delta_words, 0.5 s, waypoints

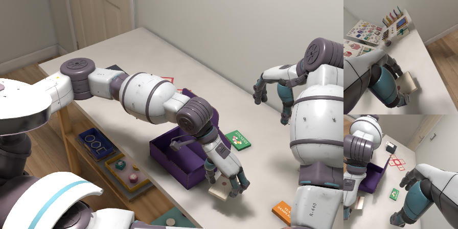R 288 703 865, 0 100 0, -48 0 88, 84, tips 21 6 154, 30 110 155, 6 110 154. L 161 939 779, 7 99 8, -80 0 60, 55, tips 22 -20 153, 29 -96 155, 6 -95 155. Base. Camera 1034, 0 64 76, 100 0 0

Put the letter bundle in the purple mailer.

R right 0 tipaway 0 open 1t500500500i500500500m500500500 L left 96 up 43 away 68 cw 6 tipleft 1 close 14t500486498i500506499m500509498 B500500500
